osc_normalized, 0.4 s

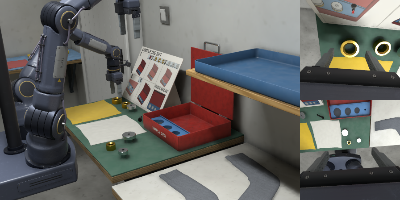R 423 -140 1299, 0 0 -100, 0 -100 0, 110. L 556 385 904, 0 0 -100, 0 -100 0, 80. Base. Camera -162 -1421 1514, 43 84 -32, 88 -47 -6

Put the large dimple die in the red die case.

[0.000, 0.000, 0.000, 0.000, 0.000, 0.000, -1.00, 0.003, 0.001, -0.147, -0.003, -0.008, -0.001, 0.27, 0.000, 0.000, 0.000]
